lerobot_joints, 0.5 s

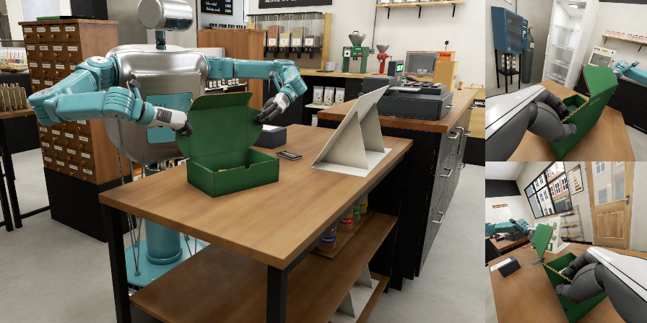R joints 78 48 -63 83 130 -67 0, 512 -137 176, -55 61 -57, 74 67 0, 0, tips 16 38 124, 21 53 125, 4 51 124. L joints 98 63 -95 101 141 -39 3, 504 150 176, -36 -74 -57, -90 43 1, 4, tips 15 -37 124, 21 -58 125, 4 -53 125. Torso joints 243. Base. Camera 1512 -651 425, -77 57 -30, 59 81 0
{"right_j1.pos": 77.9, "right_j2.pos": 48.0, "right_j3.pos": -63.0, "right_j4.pos": 83.0, "right_j5.pos": 129.8, "right_j6.pos": -67.1, "right_j7.pos": -0.3, "right_grip.pos": 0, "right_thumb_x.pos": 15.7, "right_thumb_y.pos": 38.3, "right_thumb_z.pos": 123.7, "right_index_x.pos": 21.4, "right_index_y.pos": 52.7, "right_index_z.pos": 125.2, "right_middle_x.pos": 3.9, "right_middle_y.pos": 51.1, "right_middle_z.pos": 124.1, "left_j1.pos": 97.6, "left_j2.pos": 62.9, "left_j3.pos": -94.6, "left_j4.pos": 101.0, "left_j5.pos": 141.1, "left_j6.pos": -38.7, "left_j7.pos": 3.3, "left_grip.pos": 4, "left_thumb_x.pos": 15.3, "left_thumb_y.pos": -36.7, "left_thumb_z.pos": 124.0, "left_index_x.pos": 20.8, "left_index_y.pos": -58.1, "left_index_z.pos": 124.9, "left_middle_x.pos": 3.8, "left_middle_y.pos": -52.6, "left_middle_z.pos": 124.8, "t1.pos": 242.6, "forward.pos": 0.0, "left.pos": 0.0, "turn_left.pos": 0.0}

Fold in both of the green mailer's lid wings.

{"right_j1.pos": 77.9, "right_j2.pos": 48.0, "right_j3.pos": -63.0, "right_j4.pos": 83.0, "right_j5.pos": 129.8, "right_j6.pos": -67.1, "right_j7.pos": -0.3, "right_grip.pos": 0, "right_thumb_x.pos": 18.6, "right_thumb_y.pos": 63.8, "right_thumb_z.pos": 112.2, "right_index_x.pos": 19.1, "right_index_y.pos": 34.0, "right_index_z.pos": 116.0, "right_middle_x.pos": 5.0, "right_middle_y.pos": 44.8, "right_middle_z.pos": 120.8, "left_j1.pos": 97.7, "left_j2.pos": 62.9, "left_j3.pos": -94.6, "left_j4.pos": 101.0, "left_j5.pos": 141.1, "left_j6.pos": -38.7, "left_j7.pos": 3.3, "left_grip.pos": 0, "left_thumb_x.pos": 18.6, "left_thumb_y.pos": -63.0, "left_thumb_z.pos": 112.9, "left_index_x.pos": 19.8, "left_index_y.pos": -41.1, "left_index_z.pos": 117.9, "left_middle_x.pos": 5.0, "left_middle_y.pos": -44.1, "left_middle_z.pos": 120.2, "t1.pos": 242.7, "forward.pos": 0.0, "left.pos": -0.1, "turn_left.pos": 0.0}
